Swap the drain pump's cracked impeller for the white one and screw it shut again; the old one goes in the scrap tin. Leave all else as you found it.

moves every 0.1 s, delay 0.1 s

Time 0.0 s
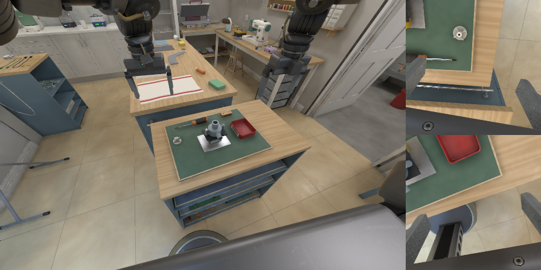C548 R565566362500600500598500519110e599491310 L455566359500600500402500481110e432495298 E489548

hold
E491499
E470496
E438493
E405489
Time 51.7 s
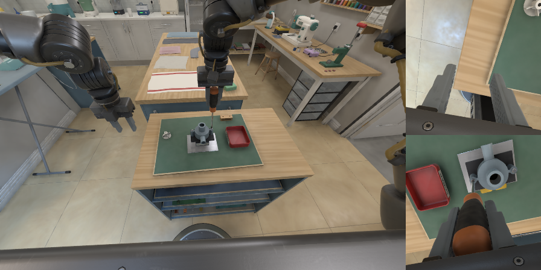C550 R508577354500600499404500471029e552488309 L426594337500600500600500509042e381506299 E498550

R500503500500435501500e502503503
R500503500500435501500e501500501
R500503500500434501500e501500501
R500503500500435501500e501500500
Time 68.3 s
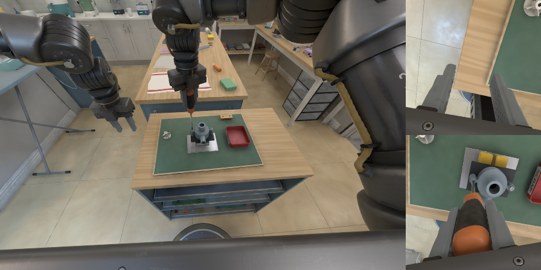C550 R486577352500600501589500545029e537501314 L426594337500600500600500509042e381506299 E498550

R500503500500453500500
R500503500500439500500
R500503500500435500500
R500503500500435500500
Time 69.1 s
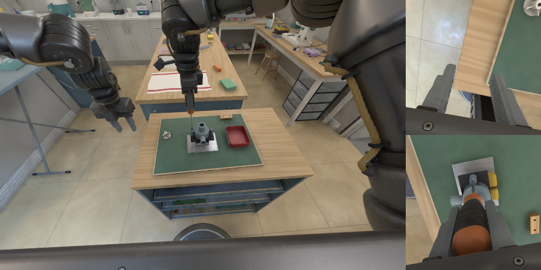C550 R486577352498600500465500594029e535493308 L426594337500600500600500509042e381506299 E498550

R500503500500435500500e498499499
R500503500500435500500e498501501
R500503500500435500500e498501500
R500503500500435500500e498501500
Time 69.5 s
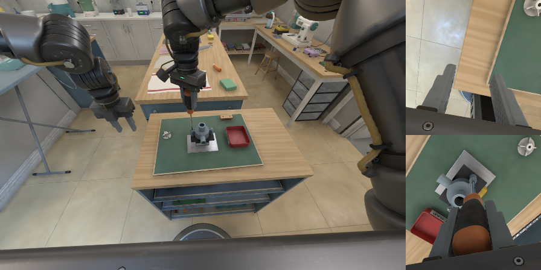C550 R486577352499600499406500534029e535492307 L426595337500600500600500509042e381506299 E498550

R500503500500435500500e499502501
R500503500500434500500e499501500
R500503500500434500500e500501500
R500503500500435501500e501501501
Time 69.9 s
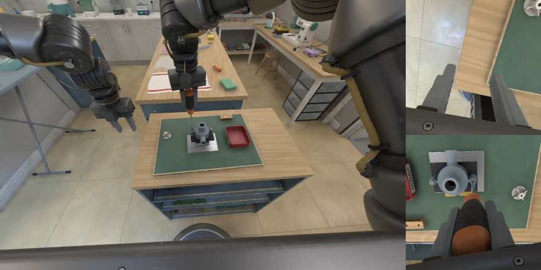C550 R486577351501600499413500450029e534492307 L426595337500600500600500509042e381506299 E498550

R500503500500435501500e501501501
R500503500500434500500e501500500
R500503500500434500500e501500501
R501503500500435500500e502500501
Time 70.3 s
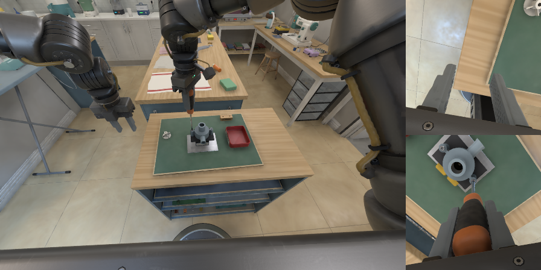C550 R486577351501600500481500402029e533492307 L426594337500600500600500509042e381506299 E498550

R501503500500439500500e503501502
R501503500499459500500
R501503500499481500500
hold
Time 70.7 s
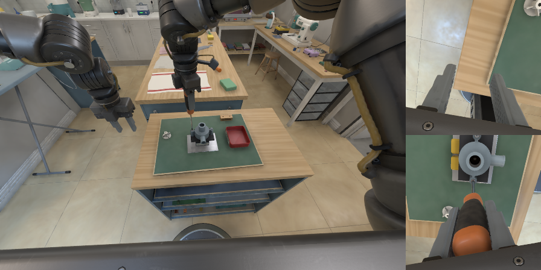C550 R486577351501600500546500411029e534492307 L426595337500600500600500509042e381506299 E498550

hold
R500499500
R500496500500503500500
R500495500500523500500
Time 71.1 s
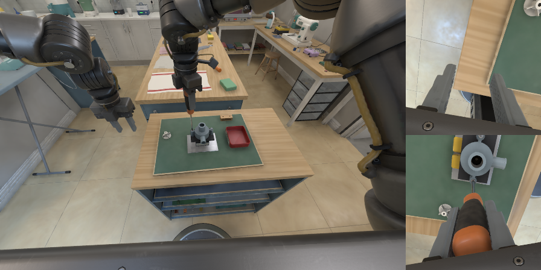C550 R486577351501600500546500411029e534492306 L426595337500600500600500509042e381506299 E498550

R500496499500546500500
R500499499500560500500
R500500499500563500500
R499500500500563500500
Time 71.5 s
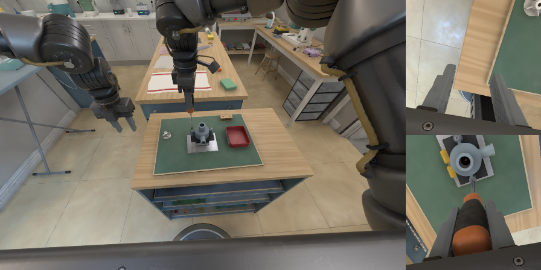C550 R486576351501600499477500403029e535496310 L426595337500600500600500509042e381506299 E498550

R499499500500563500500e500510507
R499500499500563500500e500505503
R500500499500564500500e501502502
R500500500500564500500e501501502
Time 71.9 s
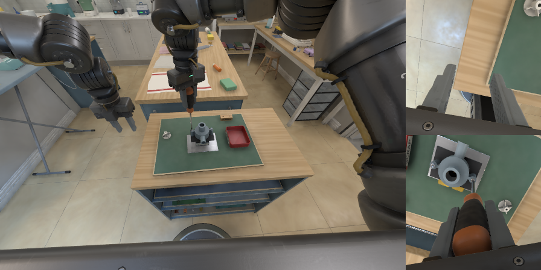C550 R486575351500600499411500454029e536498312 L426594337500600500600500509042e381506299 E498550

R500500501500564500500e501501501
R500500501500564500500e502500501
R500500500500564500500e502499500
R500499500500564500500e502499501
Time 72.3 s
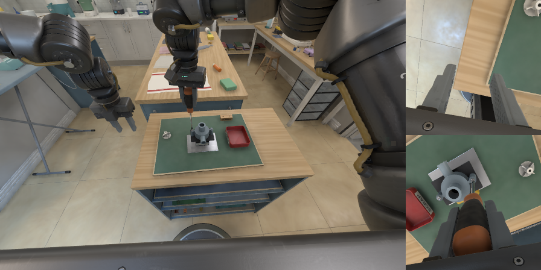C550 R486576351499600499407500538029e536498312 L426594337500600500600500509042e381506299 E498550

R500499500500564500500e502500501
R500499500500564500500e502501501
R501500500500563500500e502500500
R501500501500564500500e501499499
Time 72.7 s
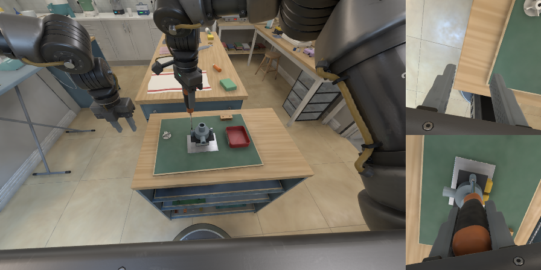C550 R486576352499600500468500595029e537499313 L426595337500600500600500509042e381506299 E498550

R501499501500564500500e501498499
R501499500500564500500e500499499
R501500499500564500500e500500500
R501500499500564500500e500501500
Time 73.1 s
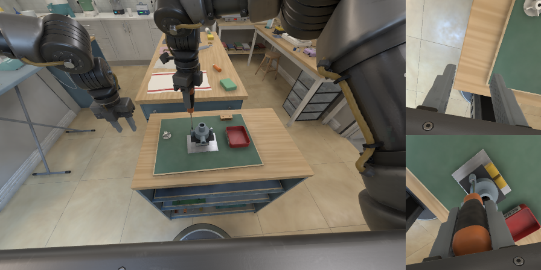C550 R486576352499600501552499586029e537498312 L426595337500600500600500509042e381506299 E498550

R500500500500560500500
R500504500500540500500
R500507500500514500500
R501506500500480500500e503497499
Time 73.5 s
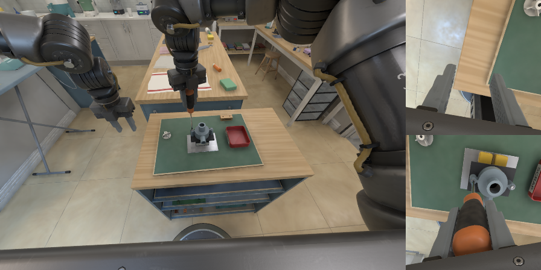C550 R486577352500600501589500545029e537501314 L426594337500600500600500509042e381506299 E498550

R500503500500454500500
R500503500500439500500
R500503500500435500500
R500503500500434500500
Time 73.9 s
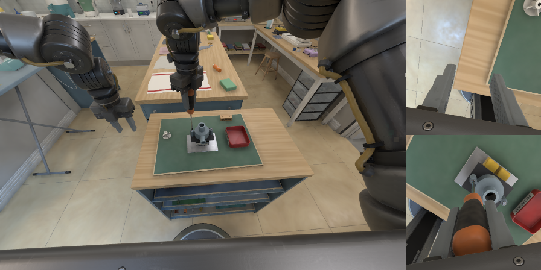C550 R486577352499600501539500592029e537497312 L426595337500600500600500509042e381506299 E498550

R499503500500435500500
R499503500501435500500
R499503500501435500500
R499503500500434500500e495495494
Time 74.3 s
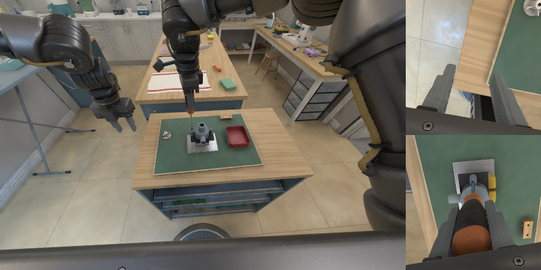C550 R486577352498600500455500589029e536493309 L426594337500600500600500509042e381506299 E498550

R499503500500435500500e496499498
R499503500500435500500e498501500
R500503500500435500500e499501500
R500503499500434501500e499501500
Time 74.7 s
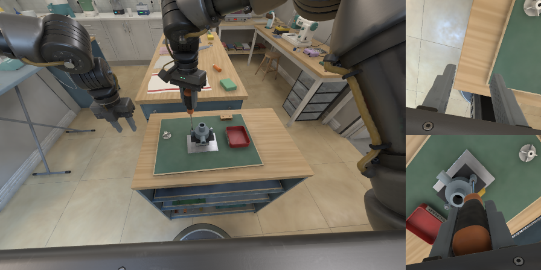C550 R486577352500600498403500524029e534493307 L426595337500600500600500509042e381506299 E498550

R500503499500435501500e500502501
R500503499500435500500e499501500
R500503500500435500500e499501500
R500503500500435500500e500501501
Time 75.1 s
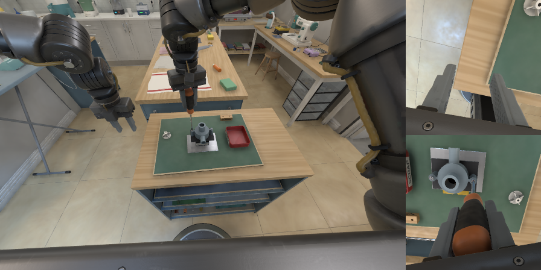C550 R486577351501600499419500441029e534492307 L426594337500600500600500509042e381506299 E498550

R500503500500435501500e500501501
R500503500500435501500e501500501
R500503500500434501500e501500500
R500503500500434500500e502501502
